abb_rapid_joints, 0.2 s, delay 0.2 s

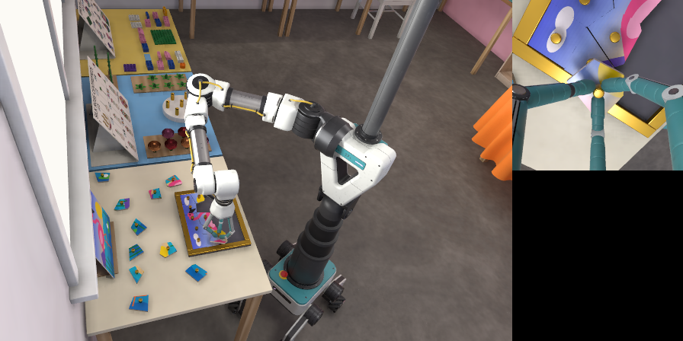R joints 97 64 -111 120 -98 74 81, 392 -233 64, 0 0 -100, -92 40 0, 8, tips 0 -9 199, 10 6 199, -9 6 199. Torso joints 329. Base. Camera 1061 311 1328, -58 -39 -72, -67 72 16
MoveAbsJ [97.1,63.8,-111.2,120.1,-97.7,74.0,80.6], vmax, fine, tool0;
g_MoveTo 8.2;
Set_thumb [0.0,-9.3,198.8];
Set_index [9.5,5.6,199.0];
Set_middle [-9.4,5.7,199.3];
Set_torso [329.1];
Set_base [0.0,0.0,0.0];

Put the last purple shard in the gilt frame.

MoveAbsJ [97.4,85.8,-111.4,123.9,-99.5,75.8,57.0], vmax, fine, tool0;
g_MoveTo 0.0;
Set_thumb [0.0,-3.9,197.4];
Set_index [3.1,2.0,196.5];
Set_middle [-2.0,1.3,196.5];
Set_base [-0.1,0.2,0.0];
